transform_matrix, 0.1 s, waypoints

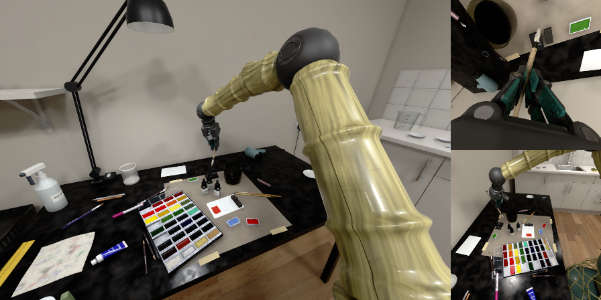R 949 -241 207, 33 -25 -91, 56 83 -2, 10. Base. Camera 138 -30 562, 86 -29 -42, -32 -95 0
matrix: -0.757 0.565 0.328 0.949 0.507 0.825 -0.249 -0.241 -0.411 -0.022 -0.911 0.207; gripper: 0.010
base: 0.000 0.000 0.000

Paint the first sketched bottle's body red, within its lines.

matrix: -0.799 0.505 0.326 0.968 0.463 0.863 -0.203 -0.191 -0.384 -0.011 -0.923 0.188; gripper: 0.000
base: 0.000 0.000 -0.001
